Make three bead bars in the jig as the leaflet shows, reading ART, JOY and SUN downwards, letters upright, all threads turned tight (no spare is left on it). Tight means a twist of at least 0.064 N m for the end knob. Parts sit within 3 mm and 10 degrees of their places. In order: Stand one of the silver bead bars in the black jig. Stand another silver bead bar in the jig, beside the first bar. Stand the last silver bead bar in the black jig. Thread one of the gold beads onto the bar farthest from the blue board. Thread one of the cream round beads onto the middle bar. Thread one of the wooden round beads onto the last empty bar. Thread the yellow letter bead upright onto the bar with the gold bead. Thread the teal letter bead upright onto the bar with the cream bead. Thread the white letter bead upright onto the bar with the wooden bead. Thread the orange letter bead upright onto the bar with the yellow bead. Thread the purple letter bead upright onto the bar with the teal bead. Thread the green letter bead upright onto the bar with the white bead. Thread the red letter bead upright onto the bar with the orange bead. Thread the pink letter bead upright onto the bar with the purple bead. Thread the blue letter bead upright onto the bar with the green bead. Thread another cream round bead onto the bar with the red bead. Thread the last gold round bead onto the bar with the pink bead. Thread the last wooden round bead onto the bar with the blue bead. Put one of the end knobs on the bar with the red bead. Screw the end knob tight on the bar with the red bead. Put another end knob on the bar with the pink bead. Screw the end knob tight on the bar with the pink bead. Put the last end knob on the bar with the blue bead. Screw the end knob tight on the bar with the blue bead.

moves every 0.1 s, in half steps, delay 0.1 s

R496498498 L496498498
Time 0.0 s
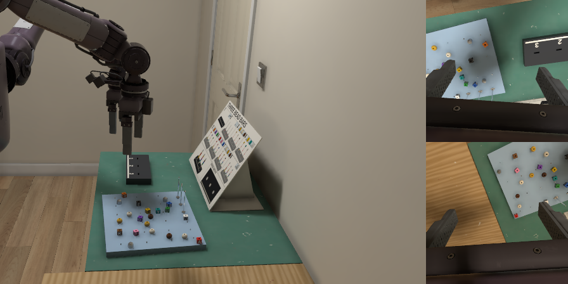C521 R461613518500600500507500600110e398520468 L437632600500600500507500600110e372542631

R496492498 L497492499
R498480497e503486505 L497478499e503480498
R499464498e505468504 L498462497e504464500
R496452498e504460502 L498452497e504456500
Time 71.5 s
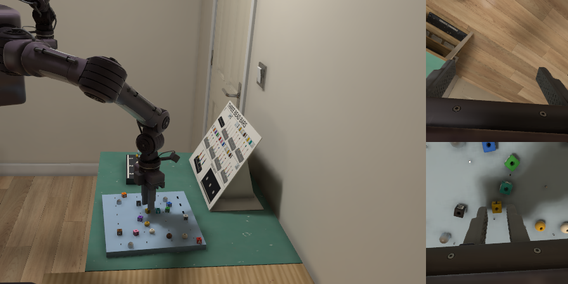C521 R467684568500600500560500420025e443571512 L343618711500600499439500579110e273528692

R497518499500506500500
R499520498
R499514498
R499508498
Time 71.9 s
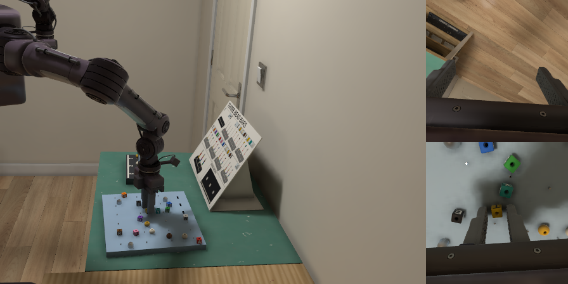C521 R467688568500600500558500419025e444572514 L343618711500600499439500579110e273528692

hold
R497498499
R497498499
R499498498500500500475
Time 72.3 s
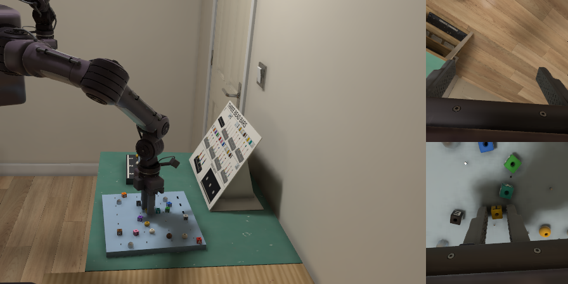C521 R467689568500600500558500419025e444573514 L343618711500600499439500579110e273528692

hold
hold
hold
hold
hold
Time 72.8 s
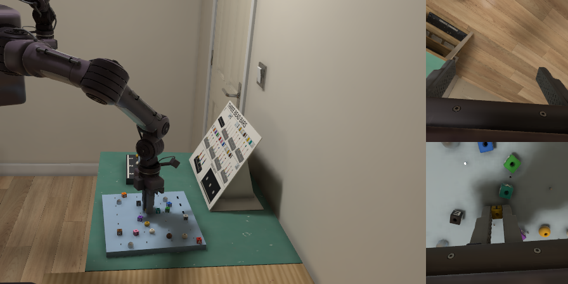C521 R467689568500600500558500419013e444573514 L343618711500600499439500579110e273528692

R498496501
R498478504
R496456512500502500500
R490448541500506500500
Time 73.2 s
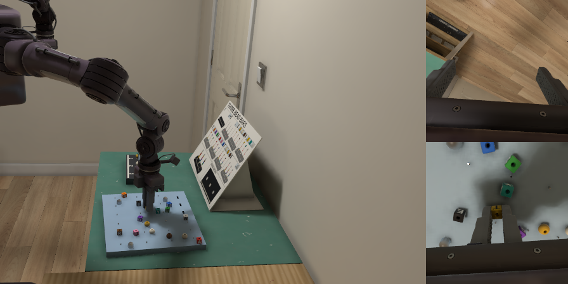C521 R467686568500600500558500419013e444572513 L343618711500600499439500579110e273528692

R484448573500508500500e525482544
R481454594500510500500
R480458604500512500500
R478462608498512501500
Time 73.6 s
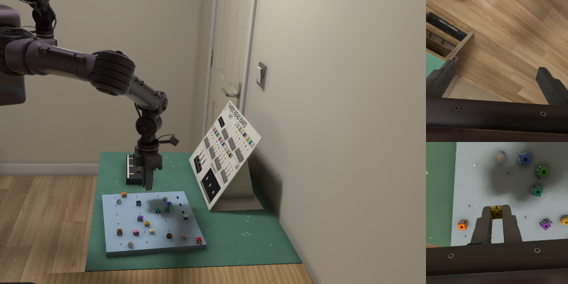C521 R464675585500600500552500415013e447569520 L343618711500600500439500579110e274528692

R478462605500512500500
R478462605500512500500
R478464605500512500500
R477466606500514500500e509490601
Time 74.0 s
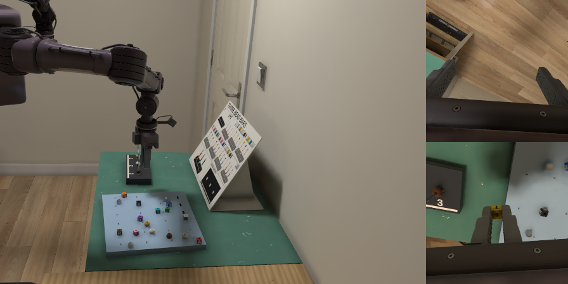C521 R459667609500600500544500410013e453568539 L343618711500600499439500579110e273528692

R477470606502514499500e498488603
R475472607502514499500e492478604
R474476606500512500500e482482610
R474478606500512500500e471480612
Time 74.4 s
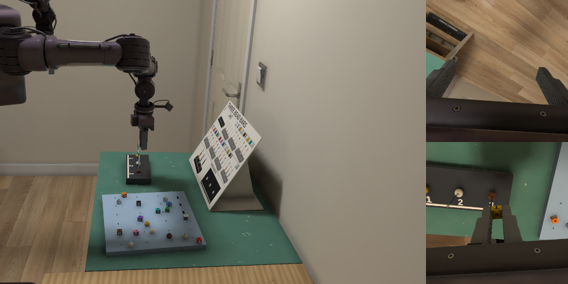C521 R453660634500600500534500406013e452565562 L343618711500600499439500579110e273528692

R471484605503512501500e462484609
R474486599502512499500e456498600
R475492589502510499500
R480506569502508499500
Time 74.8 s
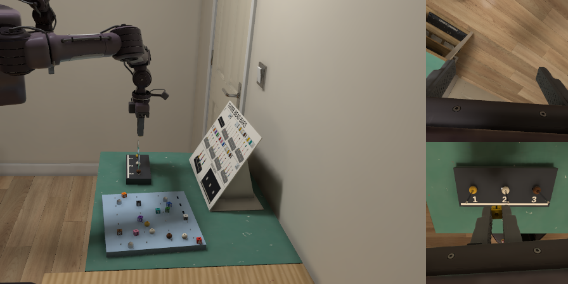C521 R447657657500600499525499403013e444562585 L343618712500600499439500579110e273528692

R484518550502506499500
R493520526
R497518507
R499512498
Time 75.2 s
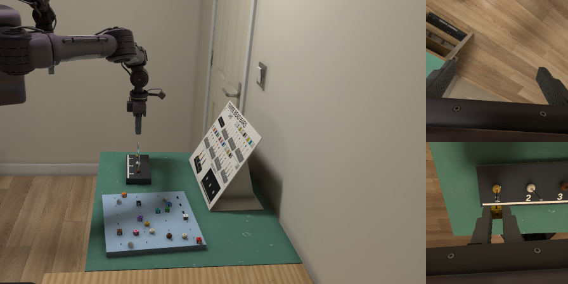C521 R444661667500600500522500402013e437565597 L343618711500600499439500579110e273528692

hold
hold
hold
hold
hold
